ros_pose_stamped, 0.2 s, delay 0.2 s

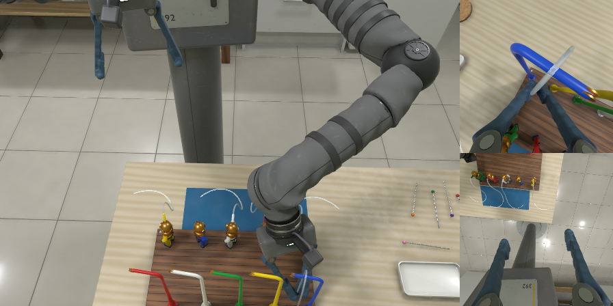R 327 -94 1182, 0 0 -100, 13 -99 0, 124. L 657 171 863, 43 17 -89, 19 -98 -9, 3. Camera 898 18 1646, -60 5 -80, 10 100 0
right_pose: {position: {x: 0.3270, y: -0.0938, z: 1.1817}, orientation: {x: -0.998, y: -0.066, z: 0.000, w: 0.001}}
right_gripper: {position: 0.1240}
left_pose: {position: {x: 0.6569, y: 0.1706, z: 0.8635}, orientation: {x: -0.967, y: -0.083, z: -0.230, w: 0.067}}
left_gripper: {position: 0.0035}

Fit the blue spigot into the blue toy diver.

left_pose: {position: {x: 0.6332, y: 0.1637, z: 0.9059}, orientation: {x: -0.965, y: -0.102, z: -0.233, w: 0.061}}
left_gripper: {position: 0.0004}
